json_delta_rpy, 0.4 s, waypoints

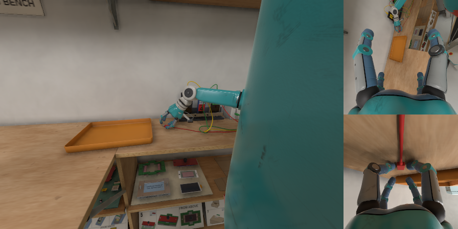R 462 -542 23, 59 15 -79, 36 83 43, 37, tips 0 -25 123, 25 0 123, 0 26 123, -25 0 123. L 343 41 443, 6 -83 -55, -100 -2 -9, 126, tips 0 73 123, 73 0 123, 0 -73 123, -73 0 123. Base. Head -57 20. Camera 126 -78 281, 51 -79 -34, -84 -54 0

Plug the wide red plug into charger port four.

{"right": {"position": {"x": 0.4, "y": 0.3, "z": -3.6}, "rotation": {"roll": 0.1, "pitch": 0.1, "yaw": 0.0}, "grip": 0.11, "thumb": {"thumb_x": 0.0, "thumb_y": 11.0, "thumb_z": 0.0}, "index": {"index_x": -12.0, "index_y": 0.0, "index_z": 0.0}, "middle": {"middle_x": 0.0, "middle_y": -12.0, "middle_z": 0.0}, "ring": {"ring_x": 11.0, "ring_y": 0.0, "ring_z": 0.0}}, "left": {"position": {"x": 0.2, "y": -0.1, "z": -0.1}}}
